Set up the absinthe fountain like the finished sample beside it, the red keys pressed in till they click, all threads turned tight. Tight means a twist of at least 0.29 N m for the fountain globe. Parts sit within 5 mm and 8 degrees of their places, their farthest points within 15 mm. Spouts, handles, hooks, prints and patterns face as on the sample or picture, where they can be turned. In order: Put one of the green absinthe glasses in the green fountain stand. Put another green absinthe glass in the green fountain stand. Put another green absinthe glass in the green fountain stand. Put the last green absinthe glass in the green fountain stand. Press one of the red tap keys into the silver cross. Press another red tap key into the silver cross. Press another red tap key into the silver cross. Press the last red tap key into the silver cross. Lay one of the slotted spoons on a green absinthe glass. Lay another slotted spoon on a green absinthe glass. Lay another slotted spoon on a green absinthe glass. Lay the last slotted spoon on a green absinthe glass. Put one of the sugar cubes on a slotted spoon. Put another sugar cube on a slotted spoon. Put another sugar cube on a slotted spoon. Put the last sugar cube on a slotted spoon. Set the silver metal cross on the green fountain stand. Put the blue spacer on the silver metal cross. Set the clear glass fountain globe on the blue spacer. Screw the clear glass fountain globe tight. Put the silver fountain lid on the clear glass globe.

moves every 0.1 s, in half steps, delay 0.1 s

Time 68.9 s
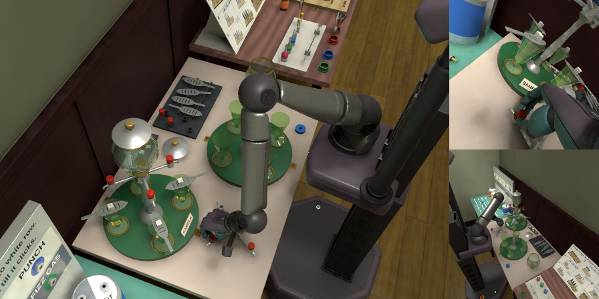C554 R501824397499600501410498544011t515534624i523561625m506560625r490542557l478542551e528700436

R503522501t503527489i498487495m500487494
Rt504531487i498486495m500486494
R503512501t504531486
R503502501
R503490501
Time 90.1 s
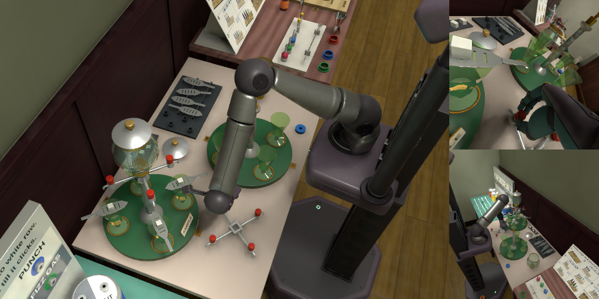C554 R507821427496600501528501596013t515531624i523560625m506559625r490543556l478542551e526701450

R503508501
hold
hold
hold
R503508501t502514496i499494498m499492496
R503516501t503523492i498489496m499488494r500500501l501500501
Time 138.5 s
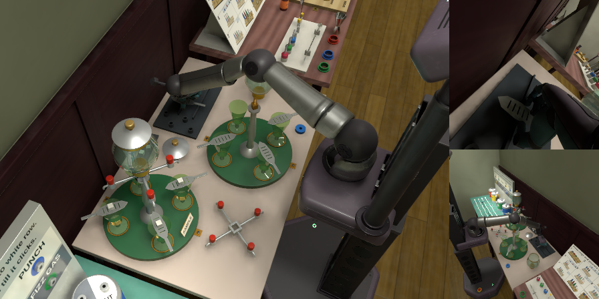C554 R471830544500600499529501596019t517523606i517570608m506543574r490540566l478539559e534728490

Rt500504498i501491497
Rt500503499i500496499m500500497r500500497l501500497
Rt500502499m500500497r500500497l500500498
Rm500500497r500500497l500500498
Rm500500497r500500497l500501498
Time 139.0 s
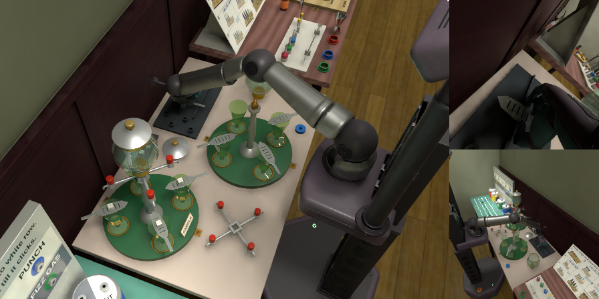C554 R471830544500600499529501596016t517524607i517567608m506543570r490540562l479539555e534728490

Rm500500497r500501498
hold
hold
Rm500501499r499501499l500501499
hold
R503500498
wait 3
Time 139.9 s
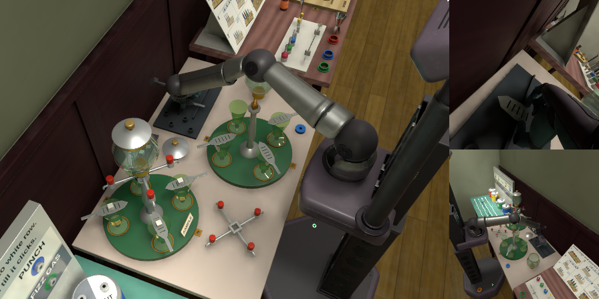C554 R471830544500600500529500596017t517524606i517567608m506544565r490541558l478541553e534728490

R503486498500496500500
R505470497500490500500
R513454490501478502500
R521448480501464502500
R530448472500456500500
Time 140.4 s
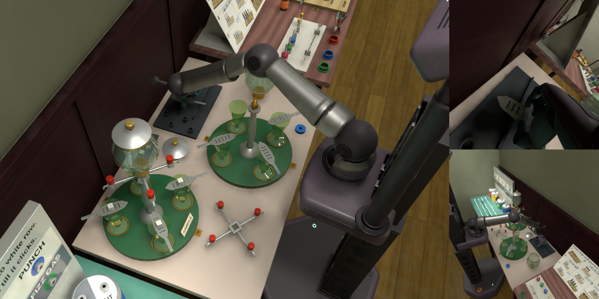C554 R472826543500600500523500597017t517524606i517567608m506544565r490541558l478541553e535723490

R536452466500450500500
R539456464500448500500
R540458461500448500500
R541458460500448500500
R541458460500448500500
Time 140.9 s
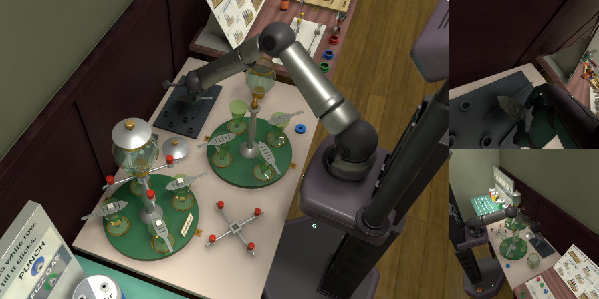C554 R478817537500600500489500599017t517524606i517567608m506544565r490541558l478541553e544705491

R544456461500448500500
R546456460500448500500
R552452458500448500500
R556448458500448500500
R560448460497448499500
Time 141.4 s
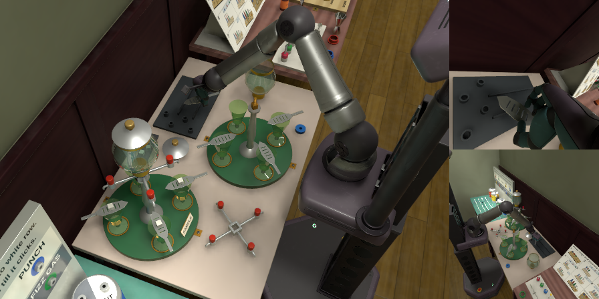C554 R487809529500600501456499590017t517524606i517567608m506544565r490541558l478541553e554690489

R561450465497448499500
R558458471497448499500
R552466477500446500500i501496499r500501499
R548474482500446500500
R543480485500448500500
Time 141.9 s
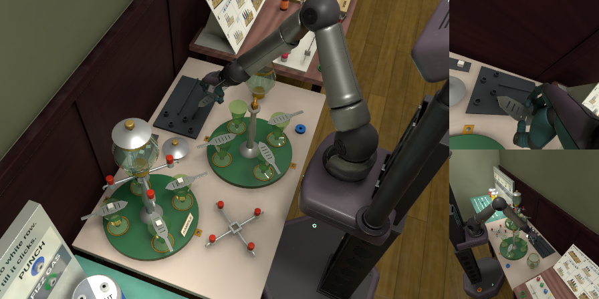C554 R498800523500600500427500568017t517524606i517567608m506544565r490542558l478541553e568678486

R539482487500448500500
R538484488500448500500
R538486488500448500500t499501499
R535488488498448501500
R533490489498448501500
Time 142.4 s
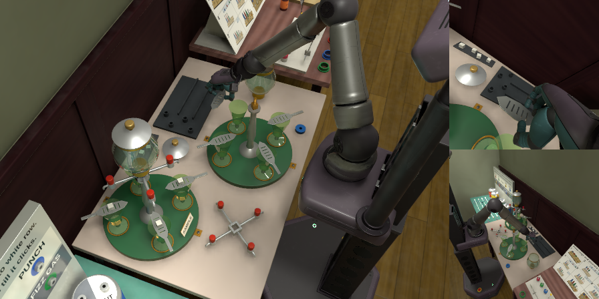C554 R504797521500600500409500542017t517524606i518567608m506544565r490542558l478541552e579676488

R534490491498448501500
R532492492500448500500
R532494492500448500500
R531496490500448500500
R531498490500448500500
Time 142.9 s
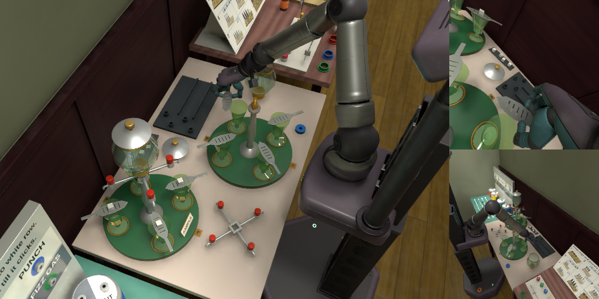C554 R511796519500600500400500504017t517524606i518567608m506544565r490542558l478541552e585676490

R530498491500448500500
R530502491500448500500e504514514
R527510490500448500500e497520518
R525518491500450500500
R519518493500464500500
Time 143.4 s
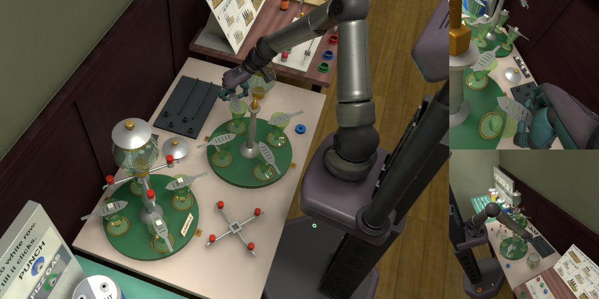C554 R516796518500600500405500469017t517524606i518567608m506544565r490542558l478541552e588678493

hold
hold
hold
R502498499
hold
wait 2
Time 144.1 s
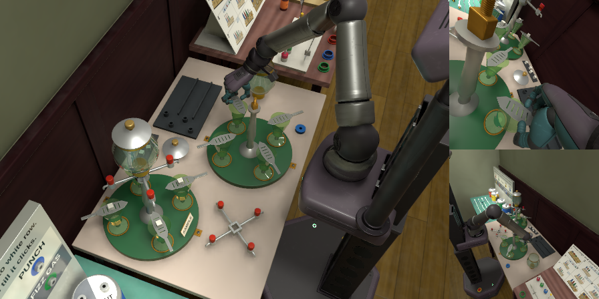C554 R518798517500600500409500458017t517524606i518567608m506544565r490542558l478541552e587681495

R499498498
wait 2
R501506497
R502514496
R502518496
R502516499
R502512499
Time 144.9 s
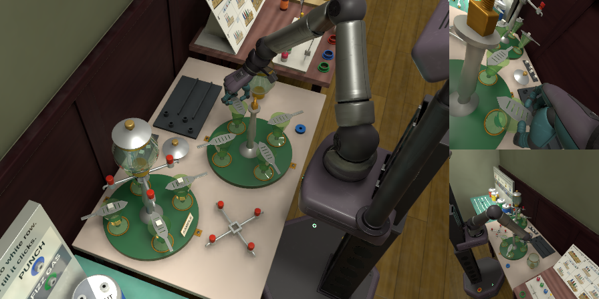C554 R518800517500600500409500458017t517524606i518567608m506544565r490542558l478541552e587682496

hold
hold
hold
hold
Rt500501500i500498499
Rt501500500i500499500
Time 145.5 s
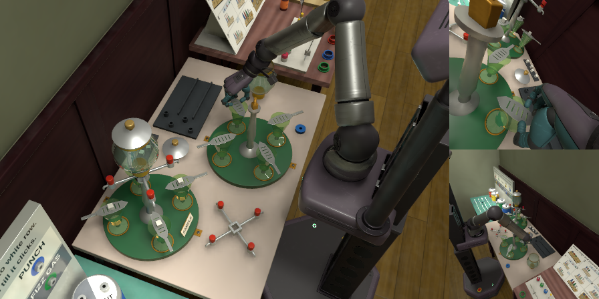C554 R518802517500600500409500458017t517524606i518567608m506544565r490542558l478541552e587683497

Rt500498500i500502500
Rt499495501i500505500
Rt499494500i499509500m500500502r500500502l500500502
Rt499497500i499507500m500499505r500500503
Rm500499507r500499504l501497503
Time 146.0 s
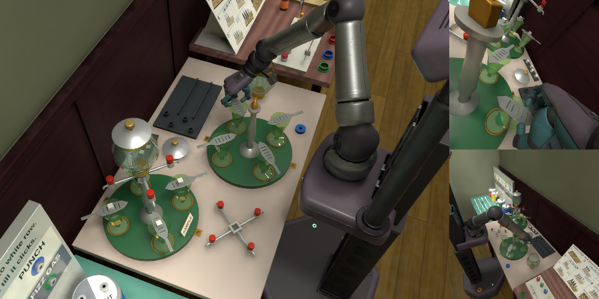C554 R518802517500600500409500458024t516519607i517572608m506544565r490542558l478541553e587683497

Rm500500506r500500503l501498503
R501492497m500500504r500500502l500500503
R501482497r500500502l500500503
R501466497m500500501r500500502
R502452499m500500501r500500502
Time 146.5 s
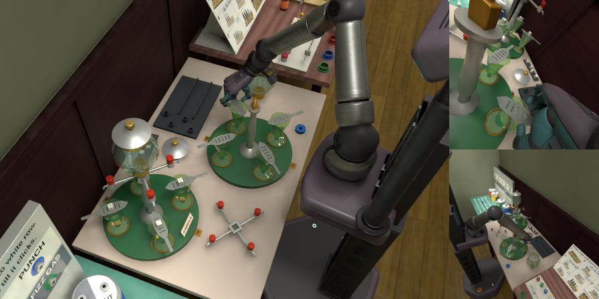C554 R518801517500600500409500458026t516519607i517576608m506543573r490542563l478540558e587683497

R502452499r500500502l500500501
R502466499r500499501
Rr500499501
hold
hold
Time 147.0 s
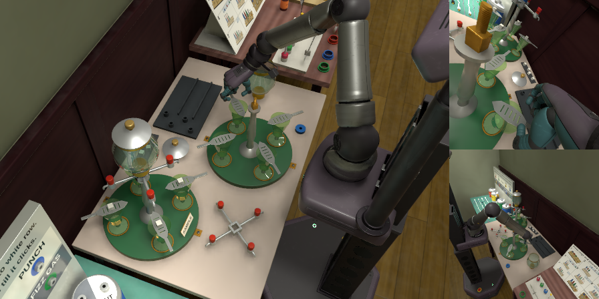C554 R518794517500600500409500458026t516519607i517576608m506543574r490541565l478539559e588678493

hold
R501494497
R501486497e497486499
R501472497e497472499
R502454499e497456499
R502440499e500444496
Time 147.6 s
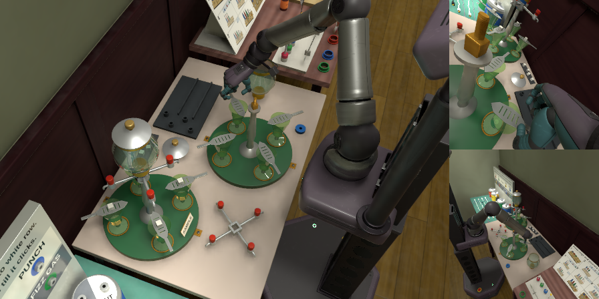C554 R518791517500600500409500458026t516519607i517576608m506543574r490540566l478539559e588676493

R502432499e501438494
R502434499e501440497
R501438497e500442500
R501440497e498442501
R502438499e500440500
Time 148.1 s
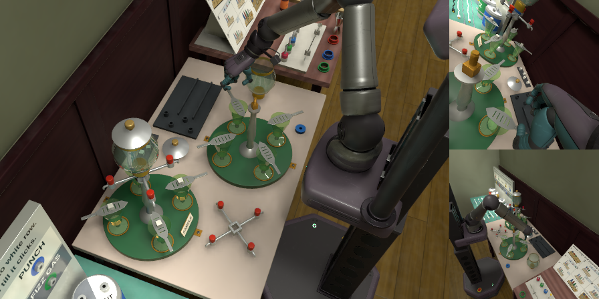C554 R518779517500600500409500458026t516519607i517576608m506543574r490540566l478539559e588665492

R502440499e498440501
R502438499e500440500
R502440499e500442500
R501440497e500444500
R501442497e498444501
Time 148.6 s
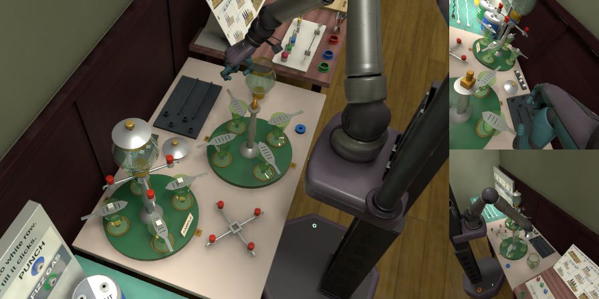C554 R518767517500600500409500458026t516519607i517576608m506543574r490540566l478539559e588653492

R501444497e499444503
R502452499e498448508
R502466499e498462508
hold
hold
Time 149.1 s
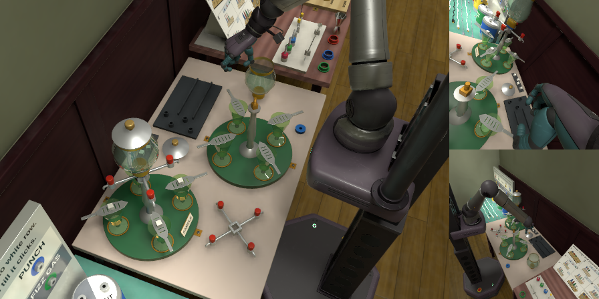C554 R518758517500600500409500458026t516519607i517576608m506543574r490540566l478539559e588643492

hold
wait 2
Rt501497506i498505508
Rt502488514i498516515
Rt500478516i499525514
Rt497474510
